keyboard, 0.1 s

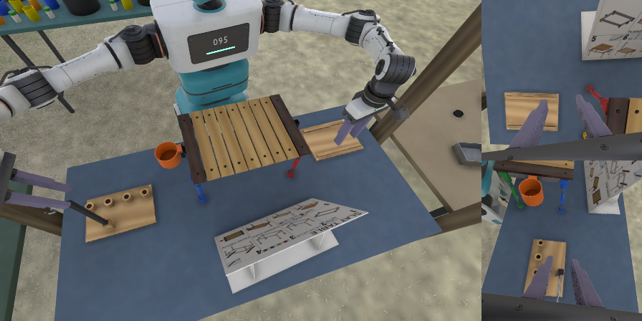R -438 557 212, 46 88 12, 25 0 -97, 36. L 360 590 439, 0 100 0, -89 0 -46, 56. Base. Camera 854, 2 86 50, 100 -3 0

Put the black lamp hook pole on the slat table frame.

R> d1 f8 s1 q1
